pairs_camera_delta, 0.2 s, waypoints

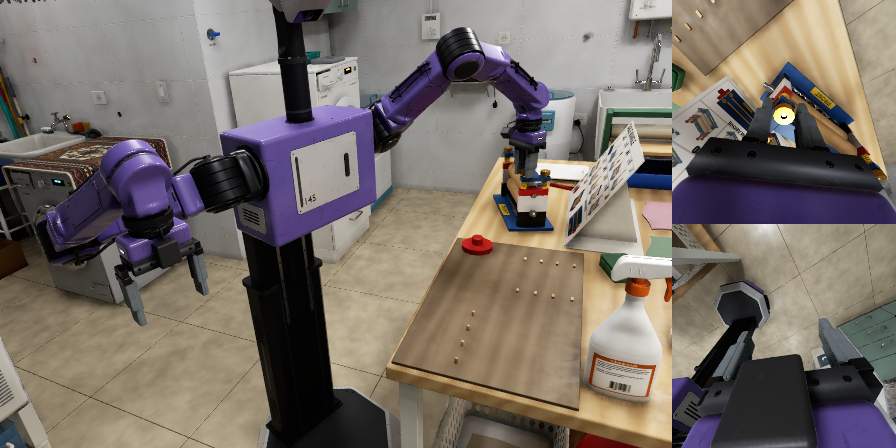R -259 119 735, 8 91 42, -72 34 -60, 94. L 547 -152 1356, 9 90 42, -35 -36 86, 33. Base. Camera 661, -9 -91 -42

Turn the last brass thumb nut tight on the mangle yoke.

R: position x=+0 y=+0 z=+0 | L: position x=+0 y=+0 z=+0 rotation rx=-3.4 ry=-34.7 rz=-15.7 | base forward=+0 left=+0 turn_left=+0.0
